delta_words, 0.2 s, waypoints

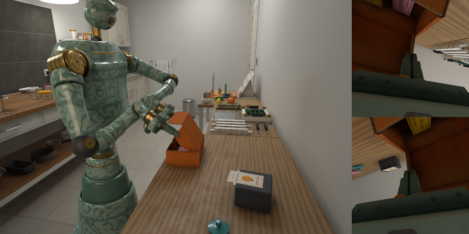R -6 347 919, 84 48 -26, 35 -10 93, 2. L 32 348 1104, 87 48 -13, 9 10 99, 2. Base. Camera 500, -1 28 96, 100 3 0

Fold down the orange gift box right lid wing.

R left 10 down 20 away 2 tipnear 2 tipright 8 close 2 L left 11 down 18 away 3 tipnear 2 tipright 8 close 2 B500500500
